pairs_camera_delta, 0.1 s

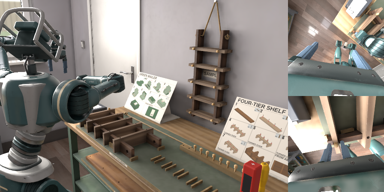R -364 106 1569, 0 96 28, 61 22 -76, 28. L -526 -158 1553, 0 96 28, 88 14 -46, 110. Base. Camera 643, 0 -96 -28

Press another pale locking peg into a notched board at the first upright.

R: position x=+4 y=-18 z=-8 | L: position x=+0 y=+0 z=+0 | base forward=+0 left=+0 turn_left=+0.0
